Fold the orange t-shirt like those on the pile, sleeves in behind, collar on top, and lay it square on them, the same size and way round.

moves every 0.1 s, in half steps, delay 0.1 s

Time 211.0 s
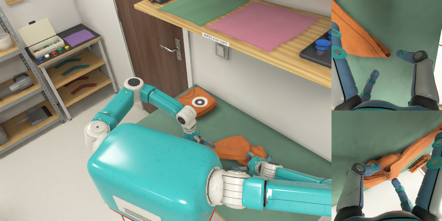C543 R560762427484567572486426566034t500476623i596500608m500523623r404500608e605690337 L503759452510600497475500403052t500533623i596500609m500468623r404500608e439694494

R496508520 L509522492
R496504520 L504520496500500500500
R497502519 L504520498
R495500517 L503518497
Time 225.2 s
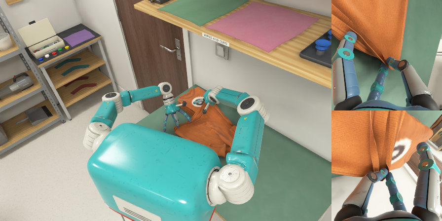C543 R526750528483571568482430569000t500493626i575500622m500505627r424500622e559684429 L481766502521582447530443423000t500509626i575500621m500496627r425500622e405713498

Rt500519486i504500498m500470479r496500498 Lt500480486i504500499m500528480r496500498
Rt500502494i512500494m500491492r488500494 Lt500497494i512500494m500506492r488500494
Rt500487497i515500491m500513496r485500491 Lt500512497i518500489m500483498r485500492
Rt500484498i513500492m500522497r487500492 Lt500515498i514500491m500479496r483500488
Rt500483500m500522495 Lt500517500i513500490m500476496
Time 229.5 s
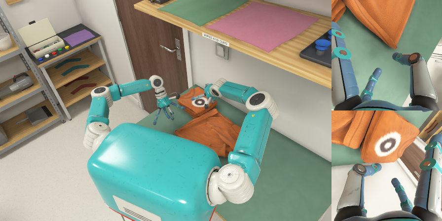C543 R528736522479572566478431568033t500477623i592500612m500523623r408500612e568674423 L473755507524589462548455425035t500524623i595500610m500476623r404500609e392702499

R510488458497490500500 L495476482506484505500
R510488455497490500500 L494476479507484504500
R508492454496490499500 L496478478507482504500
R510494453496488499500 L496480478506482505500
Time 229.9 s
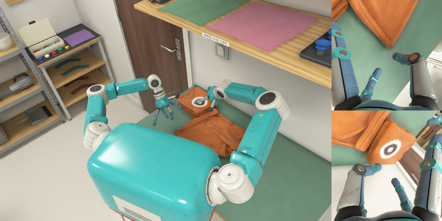C543 R530735513474573563473432568033t500477623i592500612m500523623r408500612e575671417 L472751503525592470559461430035t500524623i595500610m500476623r404500609e388698499

R510496453499488499500 L496482478506480508500
R511498451499490499500 L497482476508476509500
R510498450499490499500 L498482475509474514500
R508498451497490500500e526492470 L500484473508470515500
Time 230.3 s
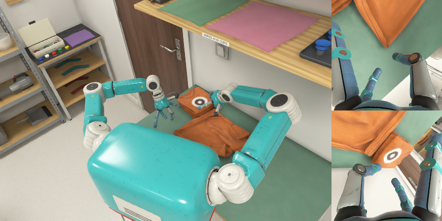C543 R532734502470575560466434567033t500477623i592500612m500523623r408500612e582669411 L471748499523595479573469439035t500524623i595500610m500476623r404500609e387694499

R507500453499492501500e524490470 L501486474507468517500
R507502453499492499500 L500486473508470518500
R507502453499490499500 L501486472510470516500
R506502457499490499500 L503488473508472515500
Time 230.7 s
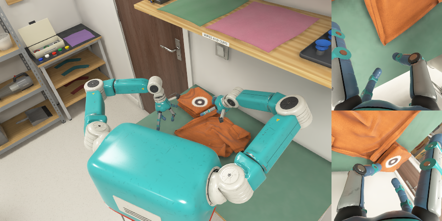C543 R534735492467575557462434565033t500477623i592500612m500523623r408500612e587667404 L471745493515598490588482455035t500524623i595500610m500476623r404500609e391690500

R505504459500492500500 L504492474507474514500
R505506461500494500500 L503492476507476514500
R504506466497494500500 L501492477505478512500
R502504470497494500500 L503494479505480510500
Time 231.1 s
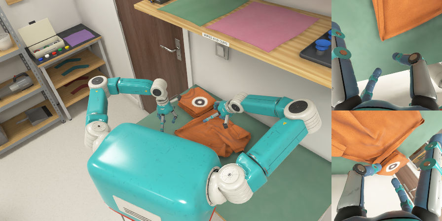C543 R535737484464576554458435563033t500477623i592500612m500523623r408500612e591668399 L472744488506600497596493473035t500524623i595500610m500476623r404500609e398688501

R501504474499494499500 L502494483505484510500
R501502477 L502496486503486508500
R500500484500498500500 L502496491
R500498494
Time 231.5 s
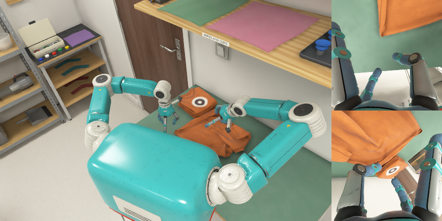C543 R536738479463577552456436562033t500477623i592500612m500523623r408500612e593668397 L472743485500600500599500483035t500524623i595500610m500476623r404500609e401687501

L499498499500500500500
hold
hold
B500500495
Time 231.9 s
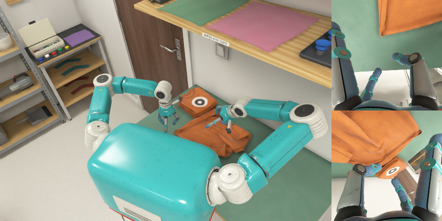C543 R536738479462576552455435562033t500477623i592500612m500523623r408500612e593668396 L473743485500600500599500484035t500524623i595500610m500476623r404500609e402687501

B500500485
B500500471
R501496496 L501496496 B500499459
B500498449
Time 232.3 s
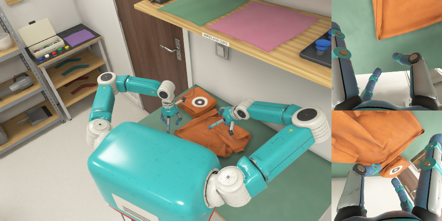C543 R542738473466576555460435565033t500477623i592500612m500523623r408500612e593668387 L479743484500600500597500477035t500524623i595500610m500476623r404500609e410687506

B500496440
R501498498 L502498501 B500494432
B500492428
L501498498 B500490428
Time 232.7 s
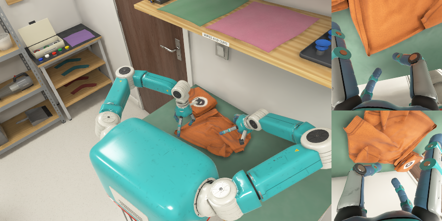C543 R557738457477576560474435572033t500477623i592500612m500523623r408500612e591668362 L498743481500600500591500459035t500524623i595500610m500476623r404500609e435687515

B500487427
B500484430
B499482436
B499479441
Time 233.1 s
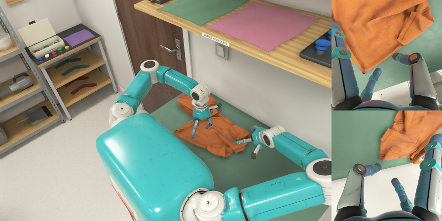C543 R570738439490576564488435575033t500477623i592500612m500523623r408500612e585668342 L516743473500600500581500442035t500524623i595500610m500476623r404500609e458687520

B499477444
L500496498 B499474454
B500473462
B501472470
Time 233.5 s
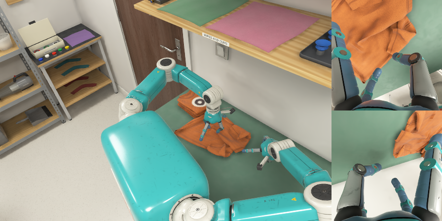C543 R576738423500576565500435576033t500477623i592500612m500523623r408500612e575668323 L529743465500600500571500430035t500524623i595500610m500476623r404500609e481687520

B501470484
R498498502
hold
L498498500
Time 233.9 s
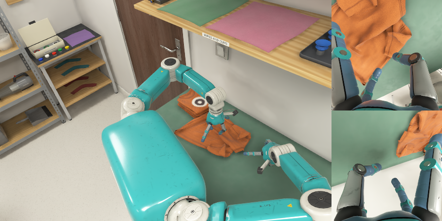C543 R576738421501576564502435576033t500477623i592500612m500523623r408500612e573668320 L530743464500600500570500428035t500524623i595500610m500476623r404500609e483687519

L498498500
hold
hold
hold
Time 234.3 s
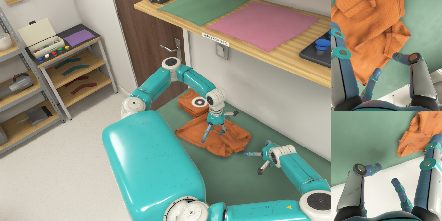C543 R576738420502576565502435576033t500477623i592500612m500523623r408500612e572668319 L530743463500600500569500428035t500524623i595500610m500476623r404500609e484687519

hold
hold
B500500500
E514501
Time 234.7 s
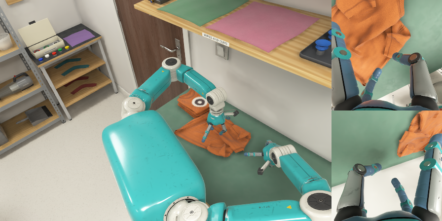C543 R576738420501576564502435576033t500477623i592500612m500523623r408500612e572668319 L530743464500600500569500428035t500524623i595500610m500476623r404500609e484687519

E541504
R498498506500498500500 L498498504500498500500 E575507
R499500510 L497500508 E600509
R496496501 L494496501 E609509
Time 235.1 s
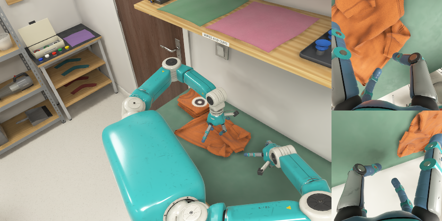C543 R576739420501577564502436577033t500477623i592500612m500523623r408500612e571668319 L530744464500600500569500428035t500524623i595500610m500476623r404500609e484687519

R497494495 L497494495 E598508
R501496494 L503498495 E568506
R500498496500502500500 L504498498500502500500
hold
